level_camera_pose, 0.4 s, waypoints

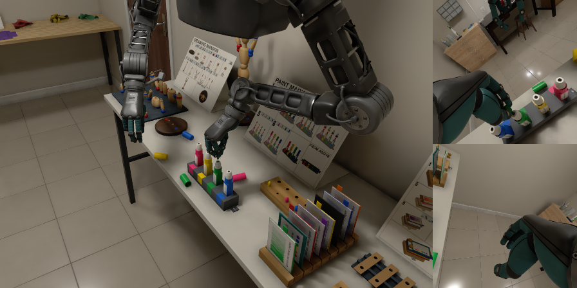R -243 563 923, 0 100 0, -5 0 -100, 40, tips 15 19 125, 23 74 125, 6 75 125, -10 40 66. L 12 614 898, 9 100 5, 87 -10 48, 0, tips 15 -40 124, 24 -58 125, 6 -50 124, -10 -43 56. Base. Camera 1585, 1 54 84, 100 -1 0
R439641481500600500495500400040t500500500i500500500m500500500r500500500 L503654474509600505587490548000t500500500i500500500m500500500r500500500 B500500500

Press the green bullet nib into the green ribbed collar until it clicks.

R439641481500600500495500400041 L503654474507600504587492548000t502491497i497510496m501500501
